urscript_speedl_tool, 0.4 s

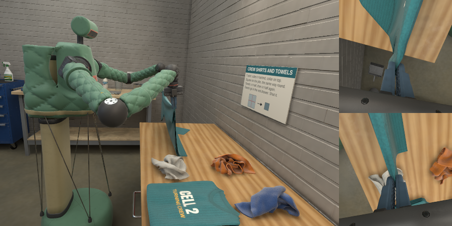R 46 263 1208, 14 99 2, 98 -14 14, 4. L -45 263 1836, 14 99 2, -98 14 -15, 5. Base. Camera 1387, 2 24 97, 100 -7 0

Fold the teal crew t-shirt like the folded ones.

speedl(in_tool([0.000, -0.008, -0.026, -0.04, 0.01, 0.00]), a=5) # right
rq_move(240) # right
speedl(in_tool([0.000, 0.011, -0.027, 0.04, -0.01, 0.00]), a=5) # left
rq_move(240) # left
set_base([0.000, 0.000, 0.000])
